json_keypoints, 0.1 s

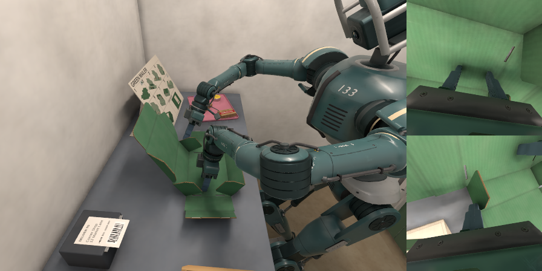R 562 -147 73, 39 37 -84, -16 93 33, 0. L 487 42 16, 19 0 -98, -1 100 0, 55. Base. Camera 505 595 615, -2 -81 -58, -100 1 2
{"right": {"points": [515.3, -191.0, 174.7, 563.6, -156.3, 70.0, 560.4, -137.7, 76.6]}, "left": {"points": [464.2, 42.1, 134.2, 486.2, 79.8, 16.2, 486.9, 4.4, 16.4]}, "base": [0.0, 0.0, 0.000]}

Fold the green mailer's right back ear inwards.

{"right": {"points": [517.7, -156.7, 170.5, 570.1, -124.8, 66.9, 566.8, -106.0, 72.9]}, "left": {"points": [464.4, 43.7, 123.6, 485.7, 80.6, 5.3, 486.3, 5.5, 5.8]}, "base": [-0.1, 0.0, 0.000]}
